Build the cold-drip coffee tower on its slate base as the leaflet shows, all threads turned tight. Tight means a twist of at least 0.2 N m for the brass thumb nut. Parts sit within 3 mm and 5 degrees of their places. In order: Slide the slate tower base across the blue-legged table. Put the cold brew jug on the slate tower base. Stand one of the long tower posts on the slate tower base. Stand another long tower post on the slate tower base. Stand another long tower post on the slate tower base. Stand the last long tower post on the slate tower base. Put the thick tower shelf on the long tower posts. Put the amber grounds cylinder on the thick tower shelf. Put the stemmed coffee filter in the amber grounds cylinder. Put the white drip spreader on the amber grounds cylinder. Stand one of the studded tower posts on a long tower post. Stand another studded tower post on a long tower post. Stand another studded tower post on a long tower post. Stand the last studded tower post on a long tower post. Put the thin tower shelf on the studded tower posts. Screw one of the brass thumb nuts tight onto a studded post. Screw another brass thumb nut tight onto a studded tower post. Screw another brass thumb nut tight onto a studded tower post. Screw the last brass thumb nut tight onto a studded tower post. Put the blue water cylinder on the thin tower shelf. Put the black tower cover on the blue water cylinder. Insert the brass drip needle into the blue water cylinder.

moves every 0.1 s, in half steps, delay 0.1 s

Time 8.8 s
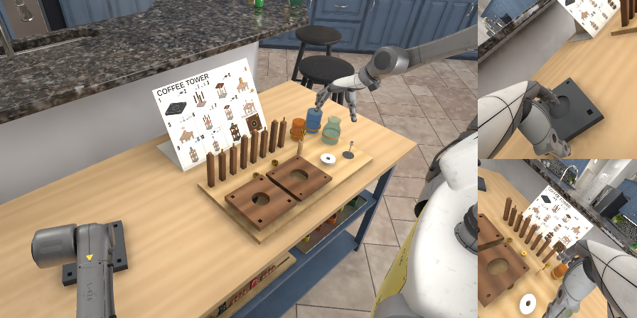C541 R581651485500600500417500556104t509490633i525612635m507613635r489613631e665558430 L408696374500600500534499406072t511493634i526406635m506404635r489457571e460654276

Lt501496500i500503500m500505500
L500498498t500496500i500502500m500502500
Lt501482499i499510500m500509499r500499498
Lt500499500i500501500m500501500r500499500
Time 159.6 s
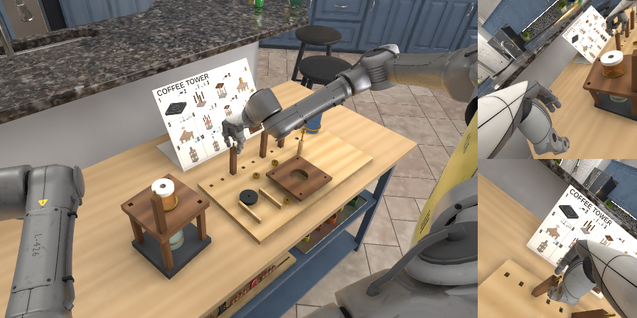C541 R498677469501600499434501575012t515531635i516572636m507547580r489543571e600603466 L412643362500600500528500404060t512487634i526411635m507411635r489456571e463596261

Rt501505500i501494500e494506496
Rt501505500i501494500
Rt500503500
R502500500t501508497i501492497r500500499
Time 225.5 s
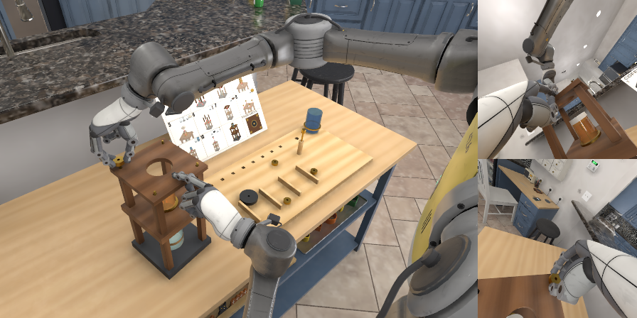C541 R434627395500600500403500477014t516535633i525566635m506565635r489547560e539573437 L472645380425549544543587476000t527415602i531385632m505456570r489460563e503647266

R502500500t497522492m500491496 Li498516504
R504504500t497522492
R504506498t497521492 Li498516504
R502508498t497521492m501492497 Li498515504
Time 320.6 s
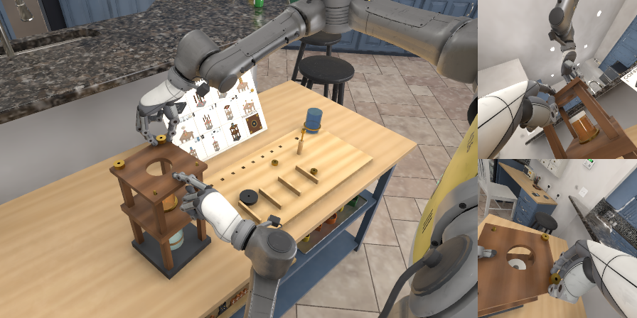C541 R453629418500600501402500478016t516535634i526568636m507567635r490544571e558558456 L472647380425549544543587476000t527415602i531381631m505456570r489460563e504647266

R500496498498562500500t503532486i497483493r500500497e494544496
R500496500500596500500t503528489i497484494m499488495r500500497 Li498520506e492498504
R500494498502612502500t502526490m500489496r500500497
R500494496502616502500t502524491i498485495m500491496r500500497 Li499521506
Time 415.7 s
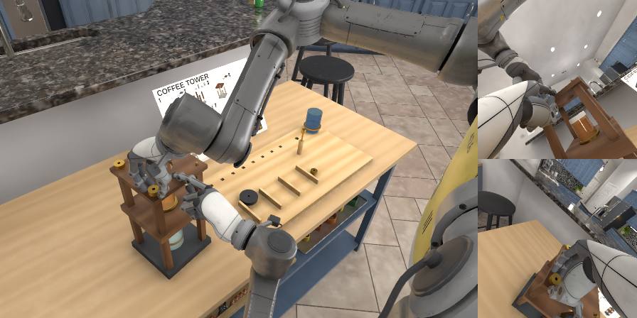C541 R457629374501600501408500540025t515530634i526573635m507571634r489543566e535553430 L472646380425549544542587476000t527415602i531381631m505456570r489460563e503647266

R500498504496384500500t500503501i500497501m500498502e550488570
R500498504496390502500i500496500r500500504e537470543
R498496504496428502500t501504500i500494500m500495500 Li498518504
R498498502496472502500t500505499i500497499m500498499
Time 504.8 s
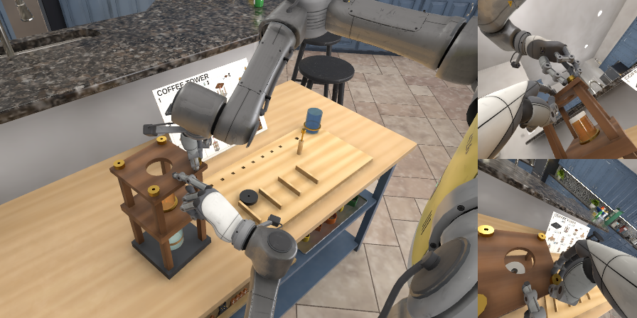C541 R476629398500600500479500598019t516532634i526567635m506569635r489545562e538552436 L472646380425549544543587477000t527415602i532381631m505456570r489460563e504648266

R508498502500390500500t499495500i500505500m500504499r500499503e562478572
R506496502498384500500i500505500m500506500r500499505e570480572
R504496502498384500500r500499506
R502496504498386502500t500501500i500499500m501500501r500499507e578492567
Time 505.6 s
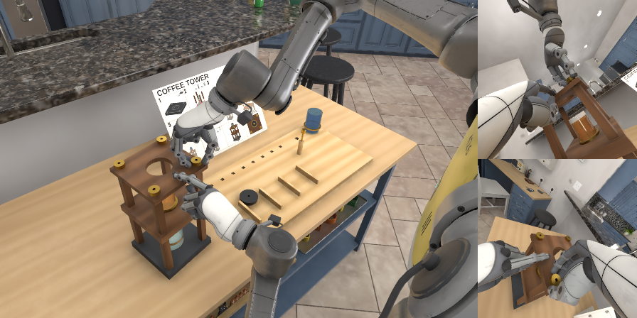C541 R477629398500600501401500484022t515531634i526569635m507569635r489544571e563545458 L472646380425549544543587476000t527415602i531381631m505456570r489460563e504648266

Rt500505499i499499500m500498499
R500500500498508500500t502518494i499494498m499493497r500500498e496500498
R500498500500548500500t503530488i498488495m499487494r500500497e482514491
R500496498500590500500t504534485i498485494m499485493r500500497
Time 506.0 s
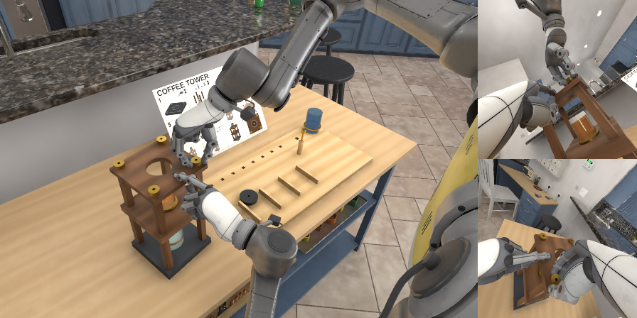C541 R477629398501600500400501495015t516534633i525566634m506566634r489544569e562546458 L472646380425549544543587476000t527415602i531381631m505456570r489460563e504648266

R500496496500612500500t504534484i497485494m499484492r500500497e437520454
R500496496502616500500t504535484i497483494m499482492r500500497
R500496494504616500500t503533485m500484493r500500497e420508429
R502496494504616500500t502525490i498488495m501489495 Li499521506
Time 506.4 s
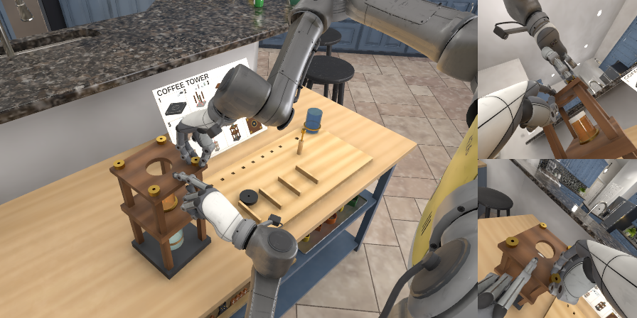C541 R477629398500600499436501577013t516536633i526565635m505564634r490544565e549550448 L472646380425549544543587476000t527415602i531381631m505456570r489460563e504648266

R500498496502616498500t501509497i499496498m501497498r500500501e425516416
R500498496502608498500t500500499i499500500m500501500r500500502e437504420
R498498496502568498500t500499500i499501500e458488441 Li499520505
R498498498504520498500m500501500 Li499519505
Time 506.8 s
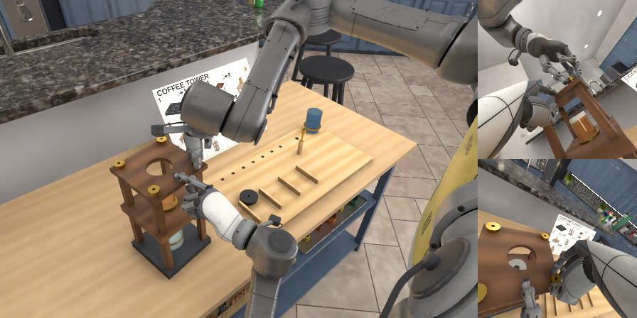C541 R476629398500600499490501599017t516534633i526567635m505567635r489544567e537551434 L472646380425549544543587477000t527415602i531382632m505456570r489460563e504648266

R502500502502460500500t500499500i500501499m500500499e514480514
R504498500500412500500t500497500i500503500m500502499e540486551
R506498502500390500500t499496500i500504500m500503499
R506498502500386500500i500502500 Li499518504
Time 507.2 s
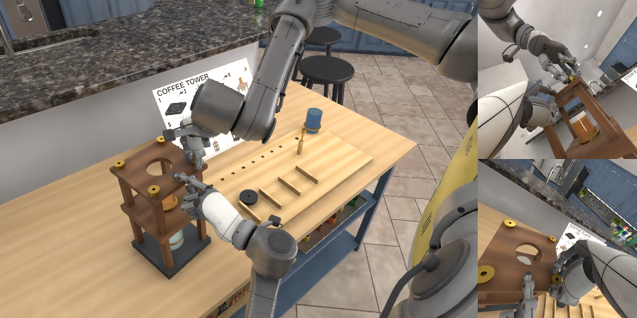C541 R476629398501600500443500582022t515531633i525570634m505570634r489544567e544548442 L472646380425549544543587476000t527415602i531381632m505456570r489460563e504648266

R504498502498386500500r500500501
R502498504498386502500t500500501i500501501m502502502r500500505e580494571
R500498504496384502500t500502501i500499501m502499502 Li498519504
R500496504496392502500t500503501i500498501m501498501
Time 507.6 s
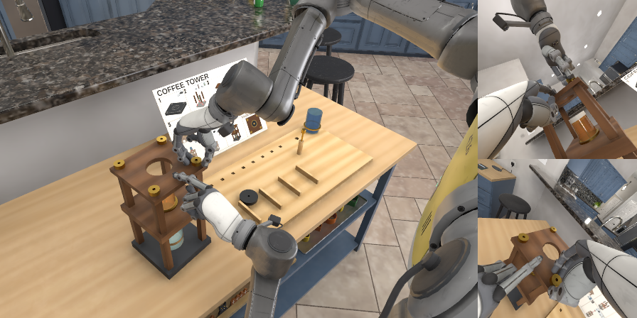C541 R477629398501600501400501502024t515531634i526571635m507571635r489544571e559546455 L472646380425549544543587476000t527415602i531381631m505456570r489460563e504648266

R500498504496432502500t501504500i500496500m500495500
R498500502t500501500i500499500m500499500
R498502498498496500500t501511497i499496499m500496498r500500498
R500500498498508500500t502525491i498489496m499490495r500500497
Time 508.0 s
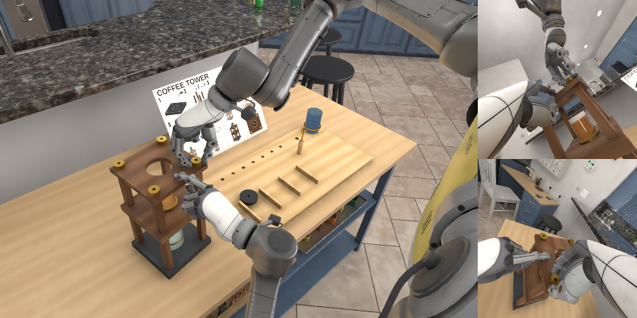C541 R476629398500600500402500482019t516532634i525568635m507568635r489544571e563544458 L472646380425549544543587476000t527415602i531381631m505456570r489460563e504648266

R500498500500548500500t504538483i498483493m499484492r500500497e482516491
R500496500500590500500t504538482i498482493m499485493r500500497e459516473 Li500520505
R498496496500610500500t504538482i497481493m499485493r500500497
R498496494502616500500t504536483i496482493r500500497
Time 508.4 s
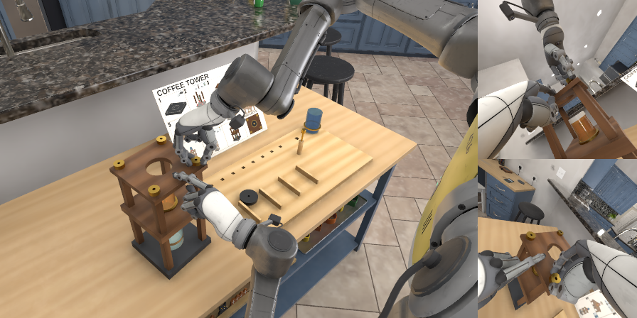C541 R477629398501600499406501534013t516536633i526566634m506564633r489544567e556548454 L472646380425549544543587476000t527415602i531381631m505456570r489460563e504649266

R500496494502616500500t503533485i497485494m500487495r500500497e418508425
R502496496504616500500t502524491i498489496m501491497
R500498496504616500500t501508498i499496499m501497499r500500501
R500498496502610498500t500499500i499500500m500500499e438522426
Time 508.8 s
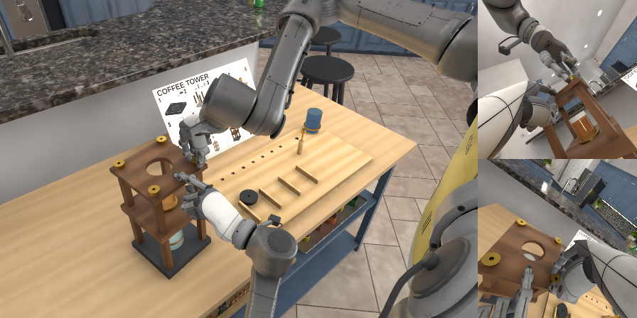C541 R477629398499600499472501596015t516535634i526566635m506566634r490544565e541551440 L472646380425549544543587476000t527415602i532381631m505456570r489460563e504648266

R498498496502570498500i500501500
R498500498504520498500m499500499
R502500500502460500500t500499500i500500499
R504498500500412500500t500497500i500503500m500501500 Li498520506
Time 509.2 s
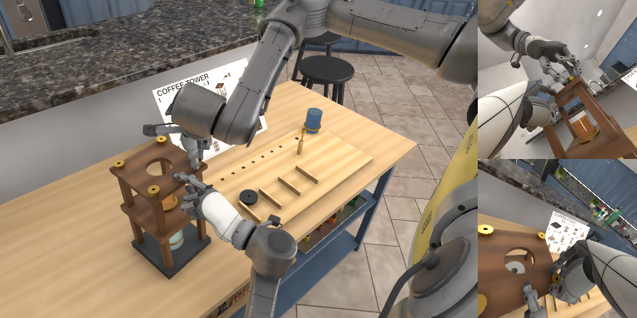C541 R476629397500600500480500598017t516534634i526568635m505568634r489544566e538552435 L472646380425549544543587477000t527415602i532381631m505456570r489460563e504648266

R506498502500390500500t499493500i500506500m501505500r500500502e560480570
R506498502500386502500t499495500m501507501r500500504
R502496502498384502500m502506501e578488575 Li498520505
R500498504498386500500t500502501i500500501m502501502r500500503 Li499519505
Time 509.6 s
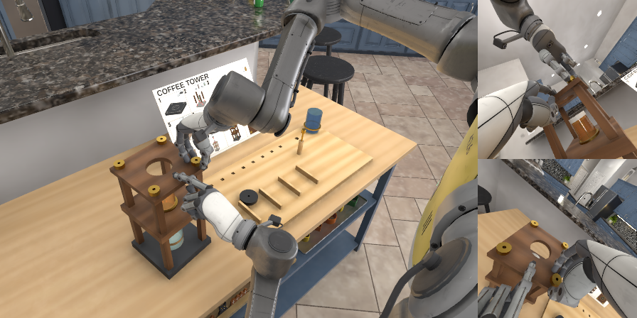C541 R477629397501600501414500552029t515528634i526573635m506574634r489544569e552548450 L472646380425549544543587476000t527415602i531381631m505456570r489460563e504648266

R500496506498386500500t501504501i500497501m501496501e572486556
R500498504496394502500t501505500
R500498502496432502500t501505500i499494500m500494500
R498500502t500502500i499499500m500499500
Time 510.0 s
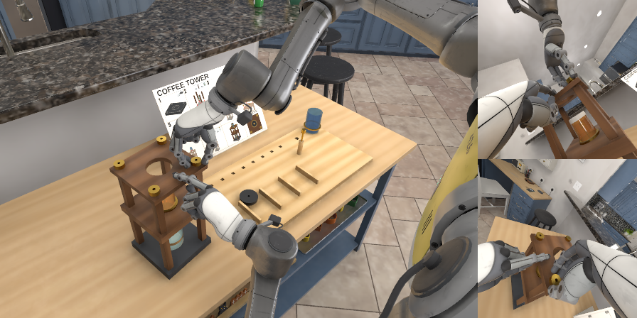C541 R477629398500600501401500484022t515532635i526570636m507570636r489544571e562545458 L472646380425549544543587476000t527415602i531381631m505456570r489460563e504648266

R498502500t501512496i499495498m500495497r500500499 Li499518504
Rt503525491i499489496m499490495r500500497
R500500500498500500500t504533486i498485495m499486494
Rt505539481i497482493m499485493r500500497 Li499519504
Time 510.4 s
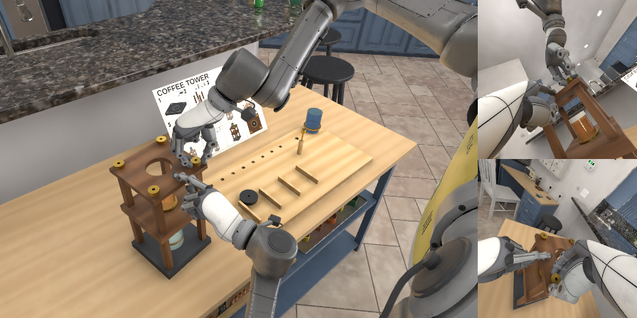C541 R477629398500600500402500482015t516535634i526566635m506565633r489544568e563545458 L472646380425549544543587476000t527415602i531381631m505456570r489460563e504648266

Rt505538481r500500497
R498498498t504537482i497482493r500500497 Li499519505
R498498498500508500500t503533485i498483494m500488495r500500497
R498496498500548500500t503530488i498485495m500490496r500501497e482512489
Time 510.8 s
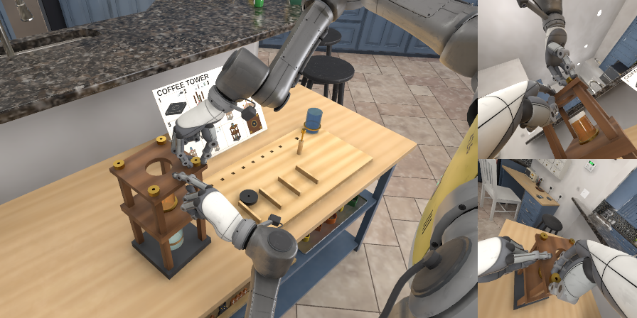C541 R477629398500600500401500484014t516536633i525567635m506565633r490544565e563545458 L472646380425549544543587476000t527415602i531381631m505456570r489460563e504648266

R498496498500590500500t502527490i498487496m500491497r500501497 Li500519505
R500494494502612500500t502523492i498490497m499493498r500501497e437518456 Li500520505
R500494494502616500500t501519494i498492497m499495498e422506435
R500496494502616500500t501515495i498493498m500496498r499501499
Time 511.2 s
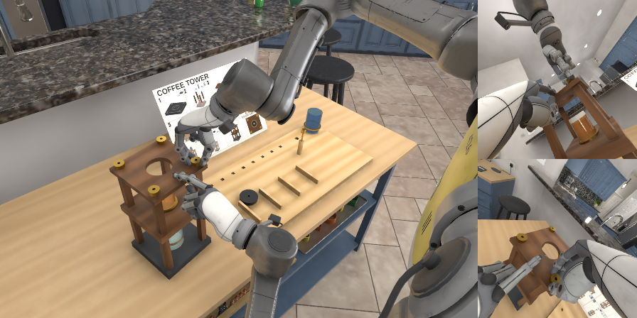C541 R477629398500600499421501561015t516535634i525567635m506566634r489545561e553549451 L472646380425549544543587476000t527415602i531381631m505456570r489460563e504648266

R500496494502616500500t500510497i499495499m500497499r500501499e421512419
R500496494504618498500t500504499i500498500m500499500r500500501
R500496494504610498500t500499500i501500500m500499500
R500498496502570498500m500500499r500499501
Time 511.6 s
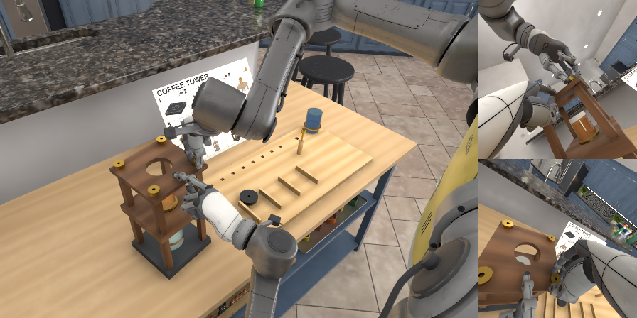C541 R477629398499600499481501598017t516534634i526568636m506568635r489545561e539553436 L472646380425549544543587476000t527415602i531381631m505456570r489460563e504648266

R498500500502520498500i500500499m500500499e487502482
R502500502502460500500t500499500i500501500
R504498500502412500500t500497500i500503500m500501500 Li498520505
R506496500500390500500t499493500i500506500m500505500r500499502e560478570
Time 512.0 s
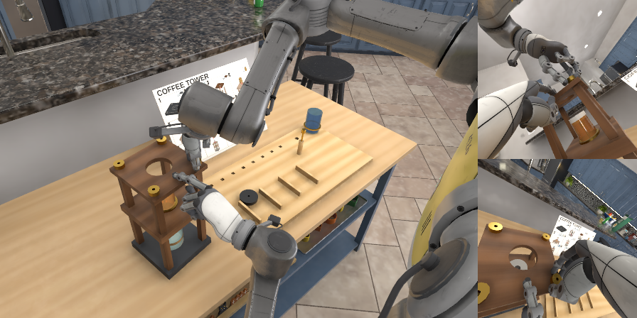C541 R476629397500600500461500592021t516532634i526570635m506570635r489545562e541551439 L472646380425549544543587476000t527415602i532381631m505456570r489460563e504648266

R506496502498386500500t499495500i499504500m501506500r500499506
R504496502498386502500r500499506e578488575
R502498504498384502500t500503500i500498500m500499500r500500507
R500498504498384502500t501505500i500495500m500496500e572486556
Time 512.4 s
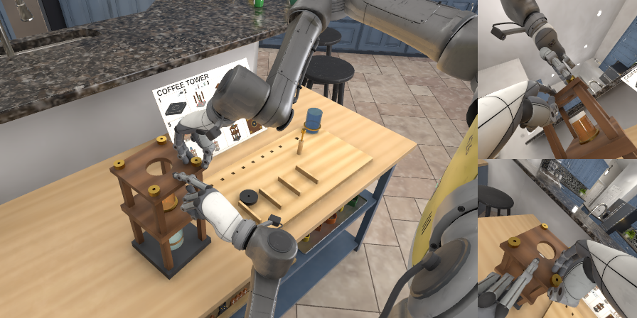C541 R477629397501600501405500533029t515528634i526573635m507575635r489544569e555548453 L472646380425549544543587476000t527415602i531381631m505456570r489460563e504648266

R500498504496394502500t501505500i500495500r500500503
R500498504496434502500t501504500i500495500m500496500
R498500502496474502500t500499500i500496500m500496501
R498502500498496500500m500496501
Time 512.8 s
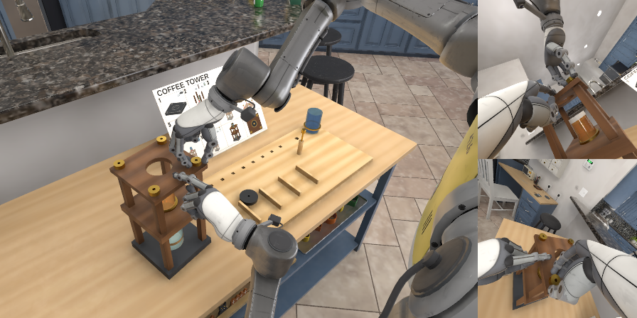C541 R477629398500600501402500482021t515531634i526567636m507569635r489544571e563545458 L472646380425549544543587476000t527415602i531381631m505456570r489460563e504648266

R498500500498508500500t501508498i499497499m500498499
R500498500500548500500t502522493i498491497m499493496r500500497
R502496498500590500500t503530489i498488495m499490494e461526477
R502496496500612500500t503530488i498486494m500490495r500500497
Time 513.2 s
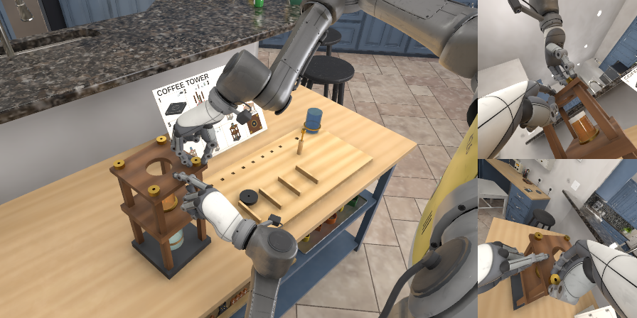C541 R477629398500600500401501514015t516534633i525566635m506565633r489544569e560548456 L472646380425549544543587476000t527415602i531381631m505456570r489460563e504648266

R500496494500616500500t503531487i498483493m500490495r500500497e426508440
R500496494502616500500t503533486i497482493m500489495r500500497
R500496494504616500500t502525490i497487495m499492496e419510417
R500496494504616498500t501509498i499496499m500497499r500500501
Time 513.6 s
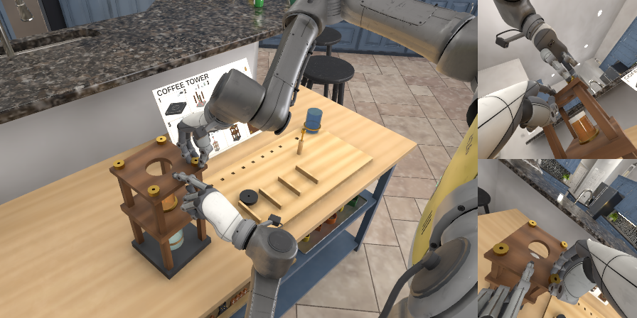C541 R477629398499600498444501583014t516535633i525566635m507565633r489544566e545551444 L472646380425549544543587476000t527415602i531381631m505456570r489460563e504648266

R500498494502608498500t500499500i500501500m500501500r500500502e437504420
R498498496502568498500e458490441
R498498498504518498500t500499500e483480471
R500498500502460500500i500500499m500499500
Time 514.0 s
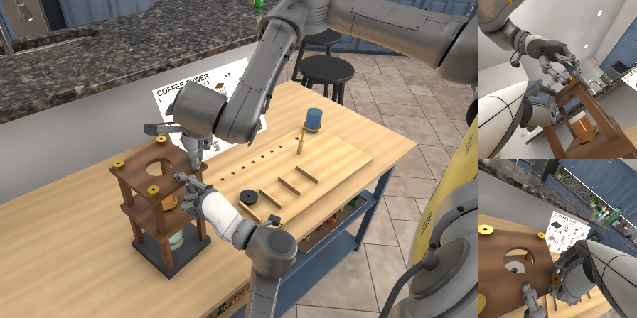C541 R476629398500600500490500600019t516533634i526568635m507568634r489544568e537550433 L472646380425549544543587476000t527415602i531381631m505456570r489460563e504648266

R504498500500412500500t500497500i500503500m500501500
R508498502500390500500t499497500i500504500m500502499 Li499521506
R506498502500386500500
R502496502498386500500i500501500
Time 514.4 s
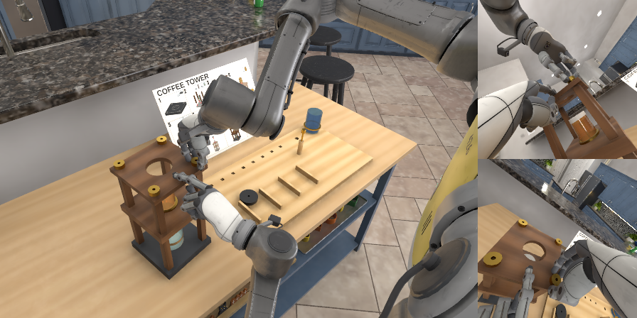C541 R477629398501600501427500569025t515530634i526571635m507570633r489544568e547547445 L472646380425549544543587476000t527415602i531381631m505456570r489460563e504648266

R500498502498384500500t500501501m500502502r500500504e580496573 Li499520505
R500500504496384502500t501504500i500497500m500499502 Li499519505
R500498504496394502500t501505500e557476538
R500498504496432502500t501504500i500497500m500496500 Li499518505
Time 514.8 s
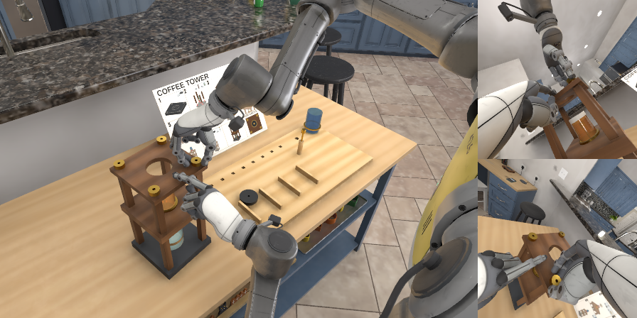C541 R477629398501600501400501493021t515532634i526569635m507570635r489544571e561544457 L472646380425549544543587476000t527415602i531381631m505456570r489460563e504648266

R498498502t500501500m500499500
Rt501511497i499497499m500496498r500500499 Li499518504
R498500500498508500500t503525491i498491497m500490496r500500497
R500498500500546500500t504536484i498485495m499485493
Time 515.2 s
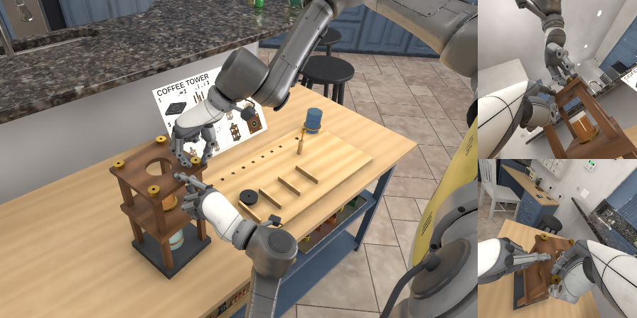C541 R477629398500600500401500484016t516534634i525566634m507567634r489544570e563543457 L472646380425549544543587476000t527415602i531381631m505456570r489460563e504648266

R500496500500590500500t504537483i498485495m499484493r500500497e463526479 Li499520504
R500496500500612500500t504535484m499484492r500500497
R500498498502616500500t504534484m500482491r500500497e424512438 Li498520505
R502498496502618500500t503531486i498488495m500483492r500500497 L500510498i498520505
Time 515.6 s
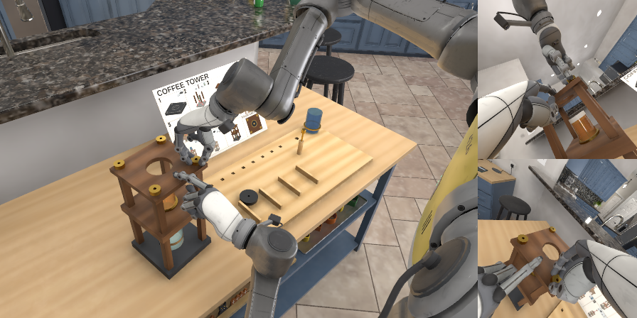C541 R477629398500600499415501552013t516536633i525564634m506567634r489544566e552548451 L472646380425549544543587476000t527415602i532381630m505456570r489460563e504648266

R502498496502618500500t502522492i499491497m500488495e421512419 Li497520505
R502498498504616498500t500508498i500497499m499496499r500500501 L502508500
R502498498504608498500t500500499i500501500m499500500e438516424
R502500498502570498500t500500499m499500500 Li498521505
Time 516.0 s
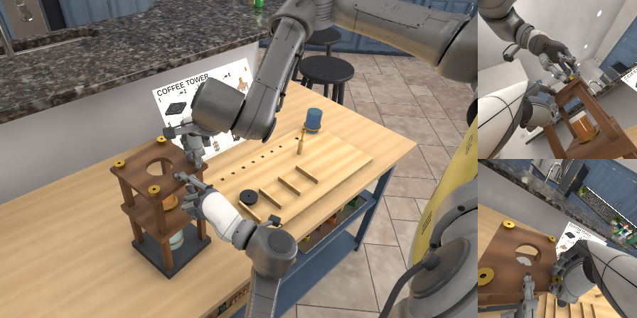C541 R476629398499600499481501598016t516535634i526565634m507569635r489544566e539551436 L472646380425549544543587476000t527415602i531381631m505456570r489460563e504648266

R502500500502520498500i499501500m499500500
R504500502502460498500t500499500m500500499
R506498500500412500500t500498500i500503500m500502499 Li498521506
R508498500500390500500t499493500i500506500m500505499r500500502e558482568
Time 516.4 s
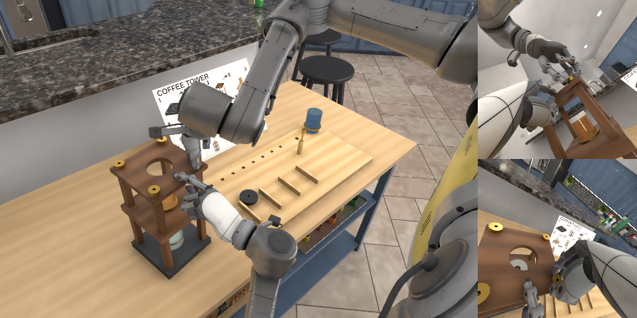C541 R476629397500600500462500592019t516533633i525568635m506571635r489544566e541550439 L472646380425549544543587476000t527415602i531381631m505456570r489460563e504648266

R508498502500386502500t499493501i501507500m500506500r500500503e570482574
R504496504498384502500t499496501i501505501m500503501r500500504e578488575
R500498504498384500500t500500501i501501501m501500501r500500503
R500498504498384500500t501505501i500495501m501495501e572490556
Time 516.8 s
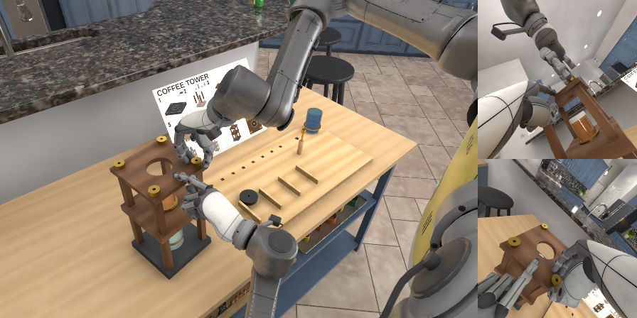C541 R477629398501600501406501533031t515528634i526574635m506575635r489544570e555547453 L472646380425549544543587476000t527415602i531381631m505456570r489460563e504648266

R498496504496392502500t501505500
R498496502496432502500t501505500i500494500m500495500
R500500500496474502500t500501500i500496500m500494500
Rt501512497i499494498m499495498r500500499 Li499521505
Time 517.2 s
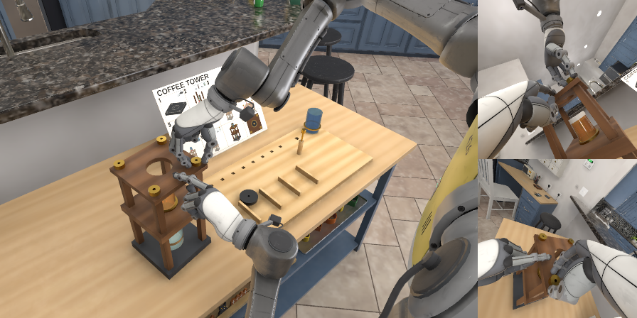C541 R477629398500600501402501482021t515531635i526567636m507569636r489544571e563544458 L472646380425549544543587476000t527415602i531381631m505456570r489460563e504649266

Rt503526491i498489496m499490495r500500497
Rt503529489i498488495m499490494
Rt502524491i499491497m500492496r500500497
Rt502527489i498489496m500490495r500500497
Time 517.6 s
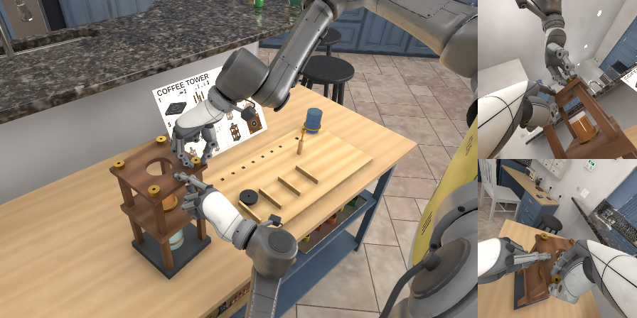C541 R477629398500600500402500482014t516535634i526564634m506567634r489544568e563545458 L472646380425549544543587476000t527415602i531381631m505456570r489460563e504649266

Rt502527489r500500497 Li499521504
R498498500500508500500t502525490i498490496r500500497
R498496500500546500500t502524491m499491496r500501497e482516491 L500510500
R498496500502588500500t501523492i498491497r500501497
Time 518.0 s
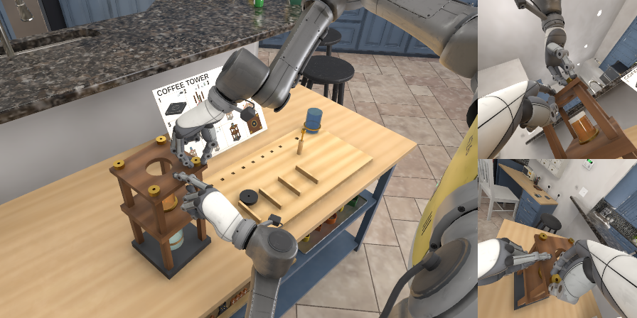C541 R477629398501600499400501495014t516535634i525564634m507567634r489544564e562546458 L472646380425549544543587476000t527415602i531381631m505456570r489460563e504648266

R500494498502612500500t501522492m500492497r500501497e437516454
R502494498502616500500t501521493i499492497r500501498 Li499522505
R502496496502616500500t501520493e422508429
R502496496504616500500t500515495i499494497m499494497
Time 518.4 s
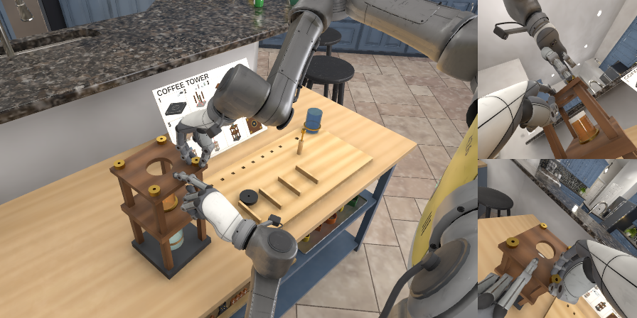C541 R477629398500600498436501577015t516535634i526565635m507568635r489546561e549550447 L472646380425549544543587476000t527415602i532381631m505456570r489460563e504648266

R502496496504616498500t500505498i499498499m499498499e425514416
R502496496504608498500t500499500i499500500m500499500 Li498522505
R500496498504570498500i499500500m501500500
R500498500502520498500t500499500i499500500 Li497522506
